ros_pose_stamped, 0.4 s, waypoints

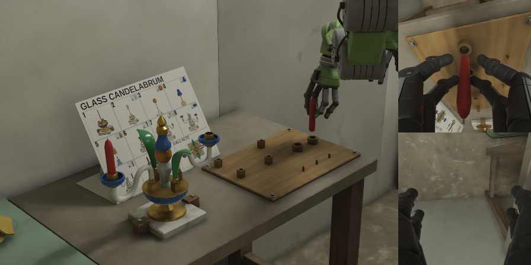R 390 -425 975, 0 1 -100, 6 100 0, 126, tips 18 -74 147, 18 74 147, -18 74 147, -18 -74 147. L 474 -157 898, 6 23 -97, -97 23 0, 32, tips 19 24 147, 18 -24 147, -18 -15 148, -18 15 148. Base. Camera -709 1431 1692, 68 -62 -40, -68 -73 -3
right_pose: {position: {x: 0.3897, y: -0.4252, z: 0.9747}, orientation: {x: -0.028, y: -1.000, z: -0.002, w: 0.001}}
right_gripper: {position: 0.1261}
right_thumb: {thumb_x: 0.0184, thumb_y: -0.0738, thumb_z: 0.1467}
right_index: {index_x: 0.0184, index_y: 0.0737, index_z: 0.1467}
right_middle: {middle_x: -0.0184, middle_y: 0.0737, middle_z: 0.1467}
right_ring: {ring_x: -0.0184, ring_y: -0.0737, ring_z: 0.1467}
left_pose: {position: {x: 0.4739, y: -0.1569, z: 0.8979}, orientation: {x: -0.615, y: 0.779, z: 0.073, w: 0.094}}
left_gripper: {position: 0.0319}
left_thumb: {thumb_x: 0.0188, thumb_y: 0.0239, thumb_z: 0.1467}
left_index: {index_x: 0.0184, index_y: -0.0240, index_z: 0.1469}
left_middle: {middle_x: -0.0184, middle_y: -0.0150, middle_z: 0.1483}
left_ring: {ring_x: -0.0184, ring_y: 0.0150, ring_z: 0.1482}
base: {forward: 0.0000, left: 0.0000, turn_left: 0.000}

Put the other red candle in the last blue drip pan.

right_pose: {position: {x: 0.3894, y: -0.4248, z: 0.9747}, orientation: {x: -0.028, y: -1.000, z: -0.002, w: 0.001}}
right_index: {index_x: 0.0184, index_y: 0.0736, index_z: 0.1467}
right_middle: {middle_x: -0.0184, middle_y: 0.0736, middle_z: 0.1467}
right_ring: {ring_x: -0.0184, ring_y: -0.0736, ring_z: 0.1467}
left_pose: {position: {x: 0.4703, y: -0.0152, z: 0.9796}, orientation: {x: -0.566, y: 0.815, z: 0.073, w: 0.100}}
left_gripper: {position: 0.0321}
left_thumb: {thumb_x: 0.0188, thumb_y: 0.0240, thumb_z: 0.1467}
left_index: {index_x: 0.0184, index_y: -0.0241, index_z: 0.1468}
left_middle: {middle_x: -0.0184, middle_y: 0.0018, middle_z: 0.1415}
left_ring: {ring_x: -0.0184, ring_y: -0.0021, ring_z: 0.1412}
base: {forward: 0.0000, left: 0.0001, turn_left: 0.000}
